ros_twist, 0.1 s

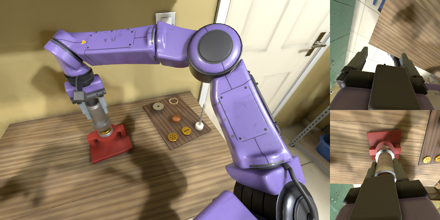R 546 -58 188, 0 0 -100, -7 -100 0, 45. L 439 390 216, 0 0 -100, 0 -100 0, 94. Base. Head -35 44. Camera 118 -47 543, 59 -41 -70, -57 -82 0

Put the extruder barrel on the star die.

right_twist: {linear: {x: 0.000, y: 0.001, z: -0.040}, angular: {x: 0.00, y: 0.00, z: 0.00}}
right_gripper: {position: 0.035}
left_twist: {linear: {x: 0.000, y: 0.000, z: 0.000}, angular: {x: 0.00, y: 0.00, z: 0.00}}
left_gripper: {position: 0.094}
cmd_vel: {linear: {x: 0.000, y: 0.000}, angular: {z: 0.00}}
head: {pan: 0.00, tilt: 0.00}
